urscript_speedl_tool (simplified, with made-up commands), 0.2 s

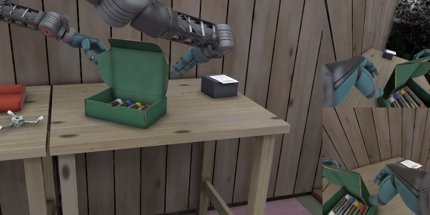R 59 286 1183, -69 71 16, 21 -2 98, 40, tips 16 19 125, 21 74 126, 4 74 125, -13 75 121. L -222 291 1319, 56 71 -43, -61 1 -79, 40, tips 15 -19 124, 22 -74 125, 4 -74 125, -12 -75 122. Base. Camera 458, 1 34 94, 100 -3 0

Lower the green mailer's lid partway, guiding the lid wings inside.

right: speedl(in_tool([0.000, 0.000, 0.000, 0.00, 0.00, 0.00]), a=5)
right: rq_move(150)
right: set_thumb([0.000, 0.000, 0.000])
right: set_index([0.000, 0.000, 0.000])
right: set_middle([0.000, 0.000, 0.000])
right: set_ring([0.000, 0.000, 0.000])
left: speedl(in_tool([0.000, 0.000, 0.000, 0.00, 0.00, 0.00]), a=5)
left: rq_move(149)
left: set_thumb([0.000, 0.000, 0.000])
left: set_index([0.000, 0.000, 0.000])
left: set_middle([0.000, 0.000, 0.000])
left: set_ring([0.000, 0.000, 0.000])
set_base([0.000, 0.000, 0.00])
